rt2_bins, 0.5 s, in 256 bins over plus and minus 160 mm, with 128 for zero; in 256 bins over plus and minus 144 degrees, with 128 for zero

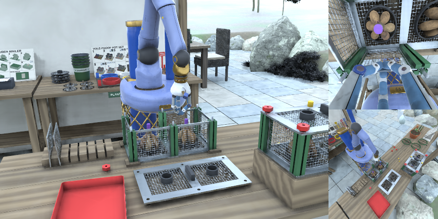R 326 81 131, -11 0 -99, -56 -82 6, 1, tips 0 -8 146, 6 1 145, -10 5 147. Base. Camera 1535 -316 584, -91 24 -33, 27 96 -3

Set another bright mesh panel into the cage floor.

0 128 128 127 128 128 128 245 128 119 131 140 133 134 113 138 137 128 128 128
